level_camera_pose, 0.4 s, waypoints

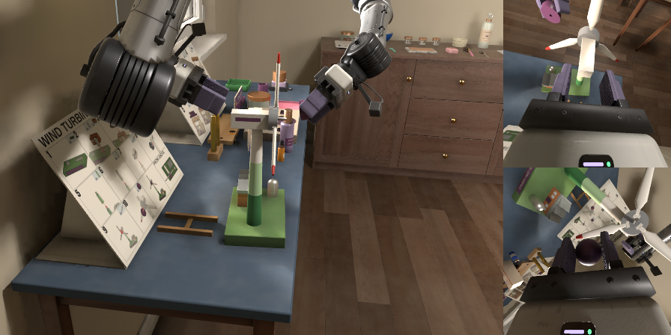R 136 321 963, -70 66 -26, -24 -56 -79, 42. L -59 274 884, 89 46 -5, -6 1 -100, 48. Base. Camera 581, 1 43 90, 100 -3 0
R534580491430566474476444421042 L485568471589546495494501400048 B500500500

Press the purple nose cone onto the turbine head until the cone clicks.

R530575480423558474492451413032
